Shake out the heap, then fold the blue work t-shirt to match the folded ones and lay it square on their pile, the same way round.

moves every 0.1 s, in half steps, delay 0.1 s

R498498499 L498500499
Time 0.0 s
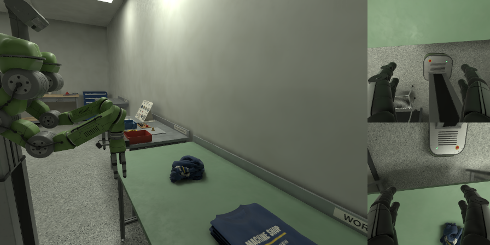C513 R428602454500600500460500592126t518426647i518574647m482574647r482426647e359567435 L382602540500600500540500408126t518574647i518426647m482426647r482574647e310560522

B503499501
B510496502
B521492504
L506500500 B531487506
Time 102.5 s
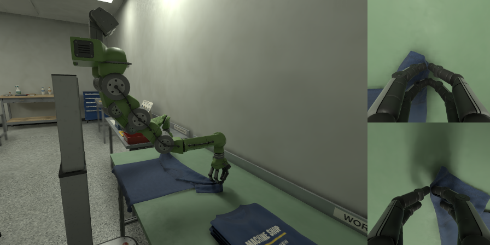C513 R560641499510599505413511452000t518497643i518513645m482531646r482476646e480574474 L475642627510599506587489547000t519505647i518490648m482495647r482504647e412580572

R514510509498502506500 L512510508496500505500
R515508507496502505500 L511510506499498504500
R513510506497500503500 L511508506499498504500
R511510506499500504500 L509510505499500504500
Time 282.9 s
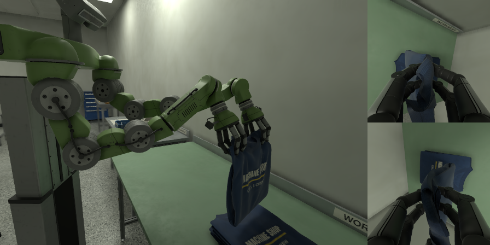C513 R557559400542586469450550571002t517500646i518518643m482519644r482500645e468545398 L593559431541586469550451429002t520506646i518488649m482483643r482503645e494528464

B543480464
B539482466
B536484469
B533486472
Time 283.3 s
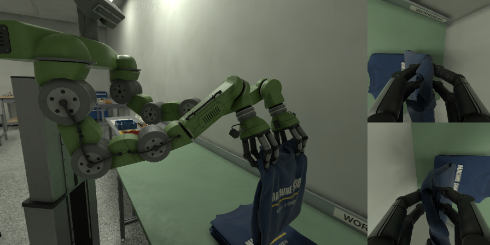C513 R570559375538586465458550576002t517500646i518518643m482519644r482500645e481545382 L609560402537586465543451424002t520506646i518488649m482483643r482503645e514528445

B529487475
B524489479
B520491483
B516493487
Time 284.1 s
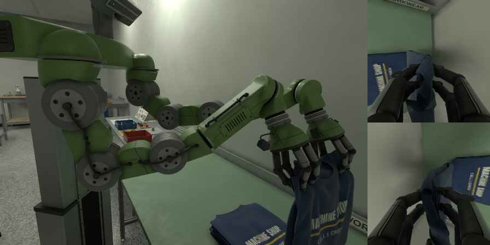C513 R579559353535586462465550579002t517500646i518518643m482519644r482500645e491545368 L620559377534586462536451420002t520506646i518488649m482483643r482503645e529529428

hold
hold
hold
hold
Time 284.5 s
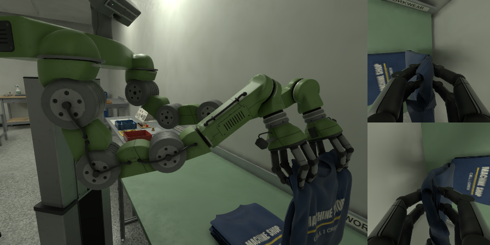C513 R579559354535585462464550579002t517500646i518518643m482519644r482500645e491545369 L620559378534586462536451421002t520506646i518488649m482483643r482503645e529528429

hold
hold
hold
hold
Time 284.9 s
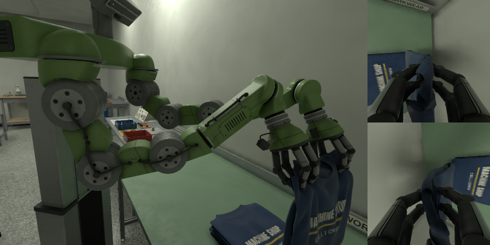C513 R579559354535586462464550579002t517500646i518518643m482519644r482500645e491545369 L620559377534586462536451421002t520506646i518488649m482483643r482503645e529528429

hold
hold
hold
hold
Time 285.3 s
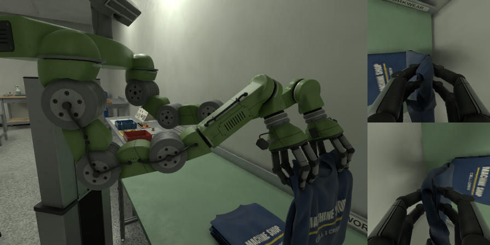C513 R579559354535585462464550579002t517500646i518518643m482519644r482500645e491545369 L620559378534586462536451421002t520506646i518488649m482483643r482503645e529528429

hold
hold
hold
hold
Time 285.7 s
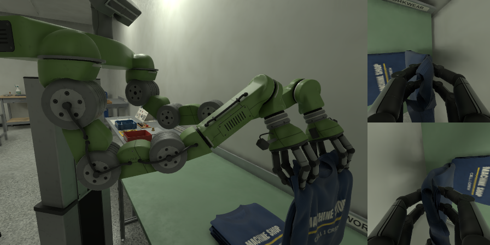C513 R579559354535585462464550579002t517500646i518518643m482519644r482500645e491545369 L620559378534586462536451421002t520506646i518488649m482483643r482503645e529528429

hold
hold
hold
hold
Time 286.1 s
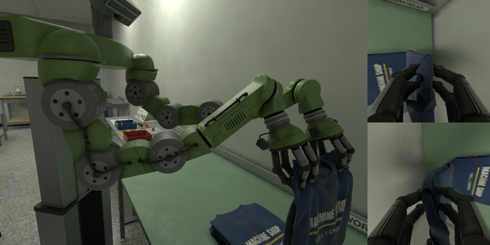C513 R579559354535585462464550579002t517500646i518518643m482519644r482500645e491545369 L620559378534586462536451421002t520506646i518488649m482483643r482503645e529528429

hold
hold
hold
R498506493 L497508495
R500514485501500503500 L498520487
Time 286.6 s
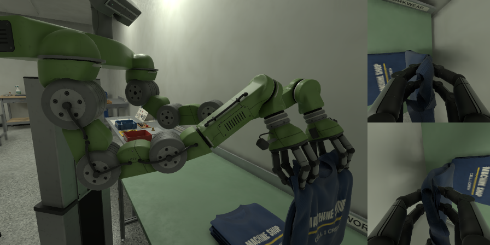C513 R579559354535585462464550579002t517500646i518518643m482519644r482500645e491546368 L620559377534586462536451421002t520506646i518488649m482483643r482503645e529528428

R500518485 L499526485501500503500
R498520487 L499526489
R496522492501502503500 L495526494
R495522496 L494528498
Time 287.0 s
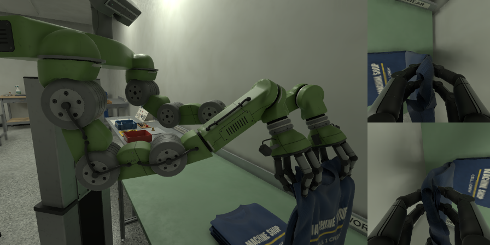C513 R579564351534586463463549579002t517500646i518518643m482519644r482500645e491548367 L620565375533587463537452420002t520506646i518488649m482483643r482503645e529530427

R494522505502500501500 L492526504500502500500
R493524508504500501500 L491526510502500501500
R492524512504500501500 L491524514502500501500
R489524513504500501500 L489524513
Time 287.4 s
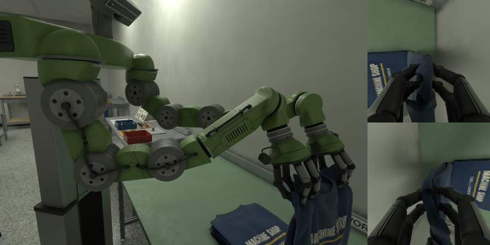C513 R579569352532588464463547580002t517500646i518518643m482519644r482500645e490551367 L619572375533587464537453420002t520506646i518488649m482483643r482503645e529534428

R489524515 L489522515
R488522517504500501500 L488522517502500501500
R486520519 L488520519
R488518517504500501500 L488520519
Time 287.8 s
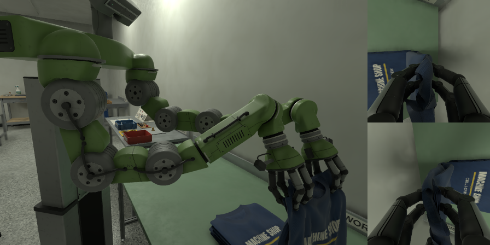C513 R577575355531589466462544581002t517500646i518518643m482519644r482500645e488554368 L618577379532588464538453420002t520506646i518488649m482483643r482503645e527539430

R488520519 L488518519
R486518519504500501500 L488518519501502503500
R485516520 L486516519
R485516520504500499500 L485516520
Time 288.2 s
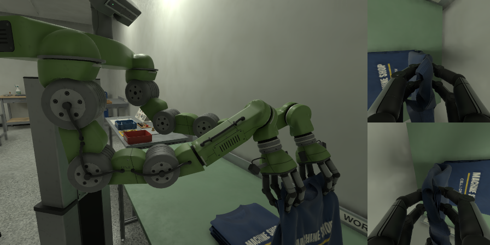C513 R575579359531590468461542582002t517500646i518518643m482519644r482500645e486557369 L616581383531588464538454419002t520506646i518488649m482483643r482503645e525544432

R485516522 L486514523500500500500
R485514522502500501500 L486514523
R484514524504500501500 L485512522
R486512525 L485512522
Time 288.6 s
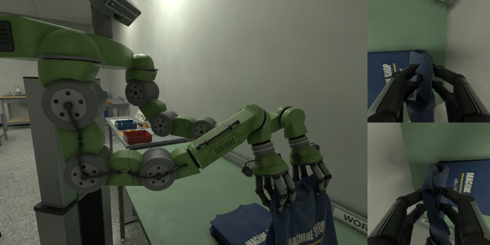C513 R572583364531590470461541582002t517500646i518518643m482519644r482500645e483559370 L613585387531588464538454420002t520506646i518488649m482483643r482503645e522549435

R485510522504500501500 L485510522
R485508522 L485510522501500503500
R489504513 L489504513
hold
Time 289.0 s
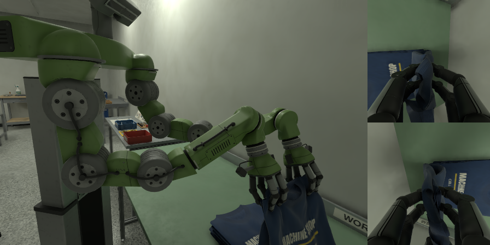C513 R569585369530591472460539583002t517500646i518518643m482519644r482500645e482561371 L610587392530589465539455420002t520506646i518488649m482483643r482503645e520552437

hold
R498498499
hold
hold
